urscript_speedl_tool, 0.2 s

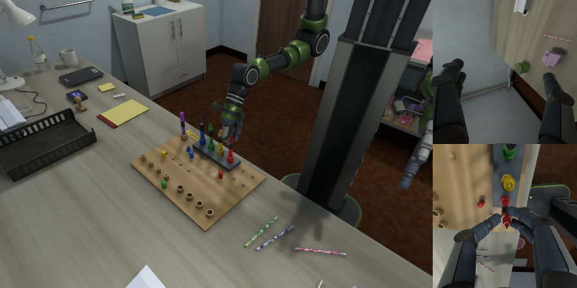R 48 632 768, 0 100 0, 58 0 82, 9, tips 0 -14 146, 12 12 147, -12 13 147. L 366 369 352, -52 51 -69, 31 86 41, 126, tips 0 75 145, 12 -74 147, -12 -74 147. Base. Camera 775, 0 65 76, 100 1 0

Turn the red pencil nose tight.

speedl(in_tool([-0.002, 0.003, -0.002, -0.02, 0.02, -1.77]), a=5) # right
rq_move(220) # right
set_thumb([0.000, -0.019, -0.001]) # right
set_index([0.000, 0.020, -0.001]) # right
set_middle([0.000, 0.017, -0.002]) # right
speedl(in_tool([0.000, 0.000, 0.000, 0.00, 0.00, 0.00]), a=5) # left
rq_move(0) # left
set_thumb([0.000, 0.000, 0.000]) # left
set_index([0.000, 0.000, 0.000]) # left
set_middle([0.000, 0.000, 0.000]) # left
set_base([0.000, 0.000, 0.00])
